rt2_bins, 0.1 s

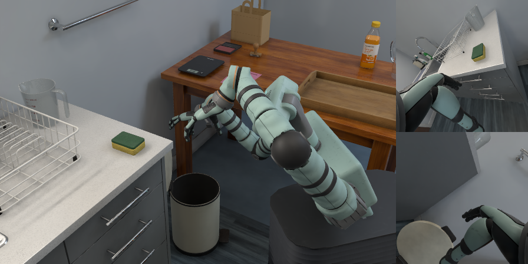R 489 -564 708, 25 -21 -95, 92 -27 30, 81, tips 13 -10 103, 18 89 104, 4 90 105. L 509 -41 1021, 0 0 -100, -100 0 0, 81, tips 13 10 103, 18 -89 104, 3 -90 105. Camera 754 1033 1747, -17 -82 -54, -98 21 -1

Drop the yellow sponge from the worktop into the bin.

0 135 131 146 124 128 137 0 128 128 128 128 128 128 128 128 128 128 128 128 128 128 128 0 128 128 128 128 128 128 128 128 128
